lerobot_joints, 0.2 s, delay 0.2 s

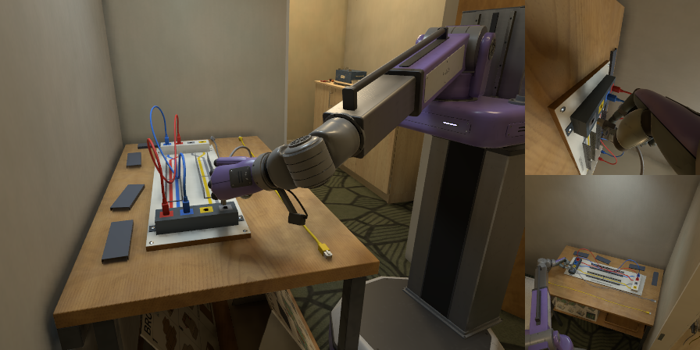R joints -24 77 201 -69 -79 28, 734 79 68, -17 -86 -48, 98 -19 -1, 0, tips 16 41 122, 16 63 122, 7 33 70, -8 28 63, -17 31 56. Torso joints 689. Base. Camera 936 709 349, -38 -86 -35, -91 41 0
{"j1.pos": -23.5, "j2.pos": 76.5, "j3.pos": 200.7, "j4.pos": -68.8, "j5.pos": -79.4, "j6.pos": 28.1, "grip.pos": 0, "thumb_x.pos": 16.2, "thumb_y.pos": 40.9, "thumb_z.pos": 122.0, "index_x.pos": 15.5, "index_y.pos": 63.3, "index_z.pos": 122.4, "middle_x.pos": 6.9, "middle_y.pos": 32.7, "middle_z.pos": 69.9, "ring_x.pos": -8.1, "ring_y.pos": 28.5, "ring_z.pos": 63.4, "little_x.pos": -17.3, "little_y.pos": 30.8, "little_z.pos": 56.0, "t1.pos": 689.5, "forward.pos": 0.0, "left.pos": 0.0, "turn_left.pos": 0.0}

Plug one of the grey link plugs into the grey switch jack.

{"j1.pos": -23.5, "j2.pos": 76.5, "j3.pos": 200.6, "j4.pos": -68.8, "j5.pos": -79.4, "j6.pos": 28.1, "grip.pos": 0, "thumb_x.pos": 17.5, "thumb_y.pos": 57.1, "thumb_z.pos": 115.0, "index_x.pos": 17.7, "index_y.pos": 47.5, "index_z.pos": 118.2, "middle_x.pos": 6.9, "middle_y.pos": 32.6, "middle_z.pos": 69.9, "ring_x.pos": -7.7, "ring_y.pos": 28.7, "ring_z.pos": 62.1, "little_x.pos": -16.4, "little_y.pos": 30.8, "little_z.pos": 56.9, "t1.pos": 689.5, "forward.pos": 0.0, "left.pos": 0.0, "turn_left.pos": 0.0}
